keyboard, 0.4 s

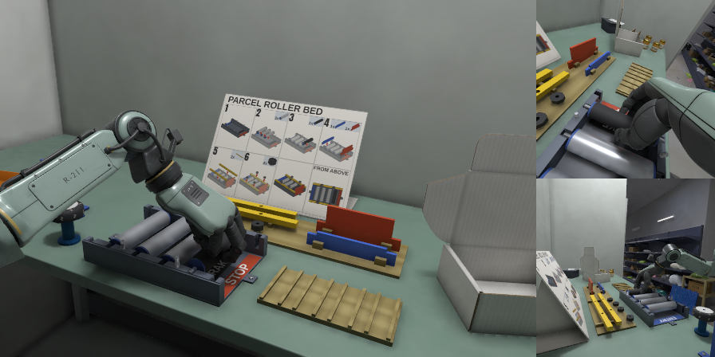R -72 411 709, 10 95 30, 91 4 -41, 29, tips 20 32 148, 30 80 150, 8 80 150, -13 52 68. Camera 1283, 2 35 93, 100 -6 0

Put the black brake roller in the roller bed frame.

> f10 x15
